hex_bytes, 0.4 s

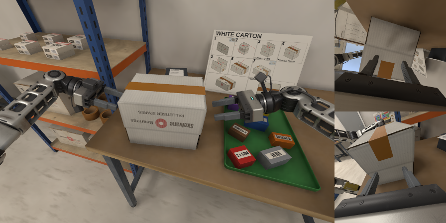R 168 315 366, -94 32 13, 16 6 99, 65. L -178 306 408, 95 30 -12, 11 3 99, 63. Base. Head 8 41. Camera 428, 0 66 75, 100 0 0

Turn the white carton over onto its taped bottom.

8287FD87982081575568F86180781B8177FF83E6D6800800800800800
